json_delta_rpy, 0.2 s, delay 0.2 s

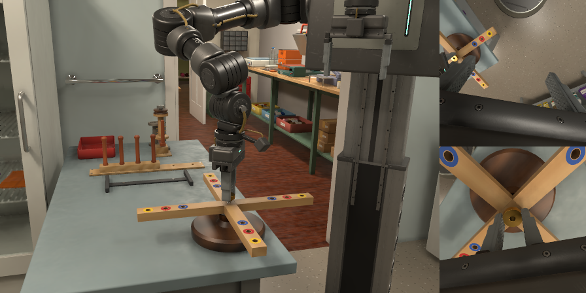R 470 -229 930, 0 0 -100, 98 20 0, 27. L 317 0 1215, 0 0 -100, 0 100 0, 110. Base. Camera 1265 197 1300, -84 -48 -27, -50 87 1

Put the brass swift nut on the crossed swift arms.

{"right": {"position": {"x": 0.6, "y": 0.0, "z": -0.1}, "rotation": {"roll": 0.0, "pitch": 0.0, "yaw": -24.6}, "grip": 0.01}}
